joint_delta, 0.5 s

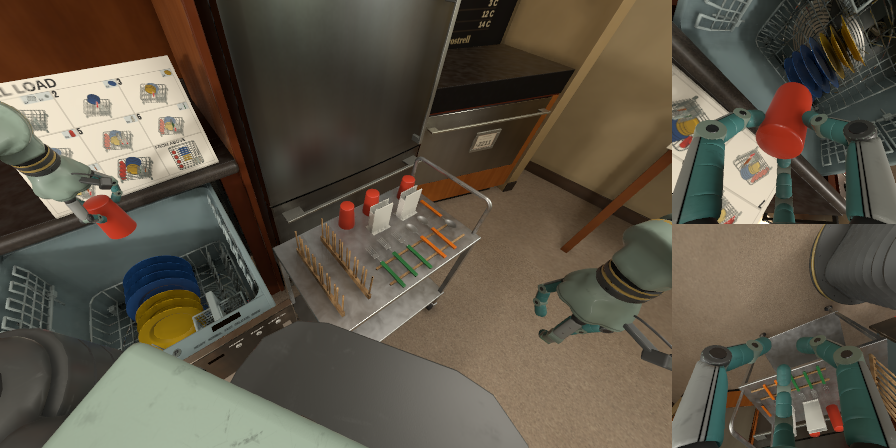R joints 81 61 -84 123 -131 110 116, 402 -288 441, 0 0 -100, -1 100 0, 34, tips 0 -25 146, 22 12 146, -21 12 147. L joints 96 102 -90 94 110 -99 67, 310 696 498, 19 19 -96, -68 -68 -27, 49, tips 0 32 146, 28 -16 146, -29 -17 146. Torso joints 358. Base. Head 20 48. Camera 98 29 916, 63 23 -74, 34 -94 0

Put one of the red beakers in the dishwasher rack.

R502501501510498503507501t500500500i500500501m500500500 L501506500500501502494485t500488496i484509494m517508494 B463537526
